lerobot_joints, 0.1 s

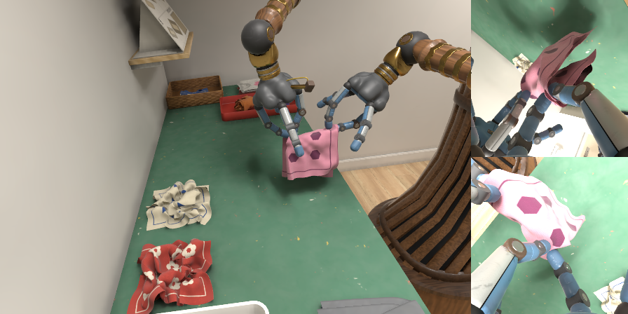R joints -7 83 -107 50 108 -81 53, 699 158 210, -26 0 -97, 97 1 -26, 0, tips 0 -11 179, 141 0 161, -1 8 177, -138 0 162. L joints 64 58 -125 136 -1 -85 82, 572 159 210, 71 0 -70, -70 -1 -71, 0, tips 0 11 179, 140 0 161, 0 -8 176, -140 0 160. Torso joints 483. Base. Camera 865 964 644, 0 -85 -52, -99 7 -10
{"right_j1.pos": -6.5, "right_j2.pos": 82.5, "right_j3.pos": -107.1, "right_j4.pos": 49.7, "right_j5.pos": 108.0, "right_j6.pos": -80.5, "right_j7.pos": 52.7, "right_grip.pos": 0, "right_thumb_x.pos": 0.0, "right_thumb_y.pos": -11.2, "right_thumb_z.pos": 179.0, "right_index_x.pos": 140.6, "right_index_y.pos": 0.0, "right_index_z.pos": 160.7, "right_middle_x.pos": -0.6, "right_middle_y.pos": 8.0, "right_middle_z.pos": 177.1, "right_ring_x.pos": -138.1, "right_ring_y.pos": -0.4, "right_ring_z.pos": 161.6, "left_j1.pos": 64.5, "left_j2.pos": 57.9, "left_j3.pos": -124.5, "left_j4.pos": 135.7, "left_j5.pos": -0.6, "left_j6.pos": -85.3, "left_j7.pos": 81.8, "left_grip.pos": 0, "left_thumb_x.pos": 0.0, "left_thumb_y.pos": 11.0, "left_thumb_z.pos": 179.4, "left_index_x.pos": 140.3, "left_index_y.pos": 0.2, "left_index_z.pos": 160.7, "left_middle_x.pos": 0.0, "left_middle_y.pos": -8.1, "left_middle_z.pos": 175.8, "left_ring_x.pos": -140.3, "left_ring_y.pos": -0.1, "left_ring_z.pos": 160.3, "t1.pos": 482.5, "forward.pos": 0.0, "left.pos": 0.0, "turn_left.pos": 0.0}

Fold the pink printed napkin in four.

{"right_j1.pos": -6.4, "right_j2.pos": 82.6, "right_j3.pos": -107.1, "right_j4.pos": 49.8, "right_j5.pos": 107.9, "right_j6.pos": -80.4, "right_j7.pos": 52.9, "right_grip.pos": 0, "right_thumb_x.pos": 0.0, "right_thumb_y.pos": -5.4, "right_thumb_z.pos": 175.8, "right_index_x.pos": 140.6, "right_index_y.pos": 0.0, "right_index_z.pos": 160.7, "right_middle_x.pos": -0.5, "right_middle_y.pos": 0.3, "right_middle_z.pos": 172.5, "right_ring_x.pos": -140.0, "right_ring_y.pos": -0.4, "right_ring_z.pos": 159.9, "left_j1.pos": 64.4, "left_j2.pos": 57.8, "left_j3.pos": -124.5, "left_j4.pos": 135.7, "left_j5.pos": -0.6, "left_j6.pos": -85.5, "left_j7.pos": 81.8, "left_grip.pos": 0, "left_thumb_x.pos": 0.0, "left_thumb_y.pos": 4.9, "left_thumb_z.pos": 176.0, "left_index_x.pos": 140.2, "left_index_y.pos": 0.2, "left_index_z.pos": 160.8, "left_middle_x.pos": 0.0, "left_middle_y.pos": 2.8, "left_middle_z.pos": 168.8, "left_ring_x.pos": -140.6, "left_ring_y.pos": -0.1, "left_ring_z.pos": 160.5, "t1.pos": 482.5, "forward.pos": 0.0, "left.pos": 0.0, "turn_left.pos": 0.0}
